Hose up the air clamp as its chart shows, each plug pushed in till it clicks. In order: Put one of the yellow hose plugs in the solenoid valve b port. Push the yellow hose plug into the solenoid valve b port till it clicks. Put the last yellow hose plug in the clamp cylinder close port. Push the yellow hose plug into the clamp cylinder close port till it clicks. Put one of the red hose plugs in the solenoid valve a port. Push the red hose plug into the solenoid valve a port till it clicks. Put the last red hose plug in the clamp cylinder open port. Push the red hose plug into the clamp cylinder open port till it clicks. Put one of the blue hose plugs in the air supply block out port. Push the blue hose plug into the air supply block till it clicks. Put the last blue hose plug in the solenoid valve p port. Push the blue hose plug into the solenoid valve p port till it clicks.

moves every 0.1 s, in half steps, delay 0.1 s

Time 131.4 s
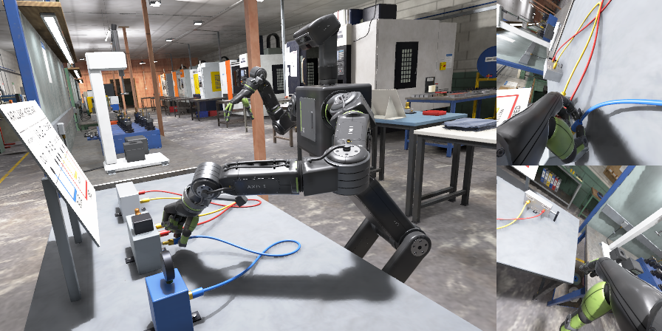C515 R487542633499600500401499484096t515488623i521606624m504606625r487607622l472604602e541557664 L448596433461590482541500409002t518465606i518442608m506455563r490457556l478458551e548548411

hold
L504498500
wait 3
L501496502t502480489
L498496501499500498500
L496496500
L495498499
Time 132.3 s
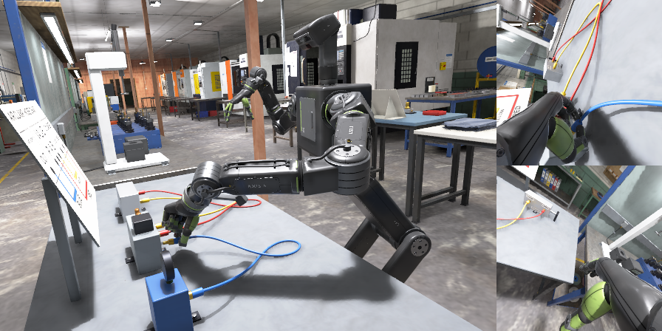C515 R487542633499600500401499484096t515488623i521606624m504606625r487607622l472604602e541557664 L448596433462591482541499409002t518465606i518442608m506455563r490457556l478458551e547548412

L496498498
L496498498
L495496496
L495496496
L496498498
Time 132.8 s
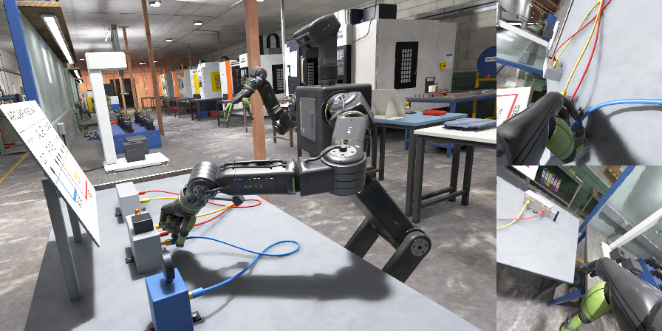C515 R487542633499600500401499484096t515488623i521606624m504606625r487607622l472604602e541557664 L446596432462591482541499409002t518465606i518442608m506455563r490457556l478458551e546548412

L499496498
L499494498
L496492498
L496492498
L496492498
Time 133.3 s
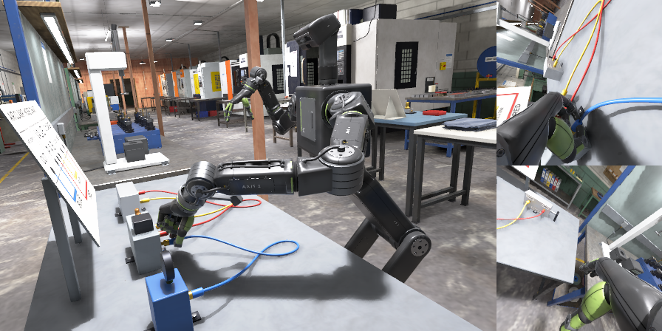C515 R487542633499600500401499484096t515488623i521606624m504606625r487607622l472604602e541557664 L446596432462591482541499409002t518465606i518441608m506455563r490457556l478458551e545548413

L495494496
L492494495501500502500
L492494495
hold
L497494495
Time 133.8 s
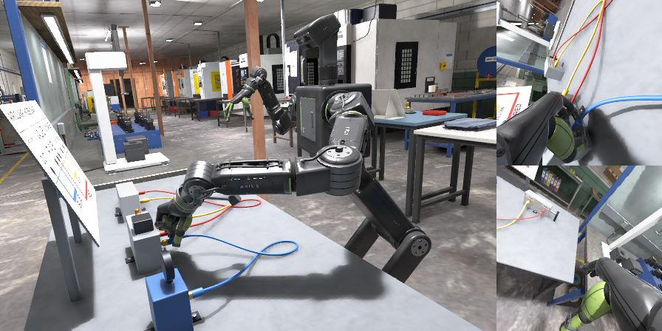C515 R487542633499600500401499484096t515488623i521606624m504606625r487607622l472604602e541557664 L445595432462591483541500409002t519465606i518442608m506455563r490457556l478458551e544549413

hold
hold
L501496497t500490495i502511493
L504498500t499500500i500501500
L508498502500500500500t500502500i500498500
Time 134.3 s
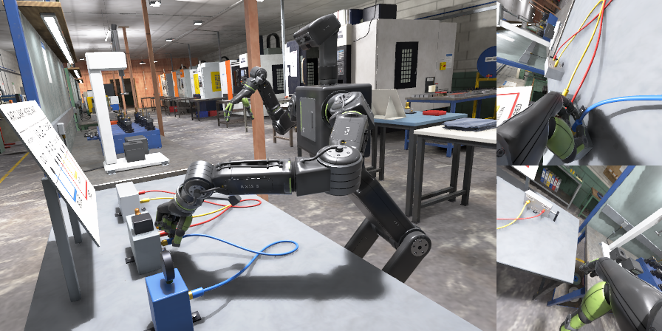C515 R487542633499600500401499484096t515488623i521606624m504606625r487607622l472604602e541557665 L445595432462591482541500409002t518466606i518441608m506455563r490457556l478458551e545549413

L515498505t501504501i500496500
L521498508t501504499i500496499
L522496510
L515496505t499501500i499498500m500501505r500501502l500501501
Lm500502507r500502506l500502505
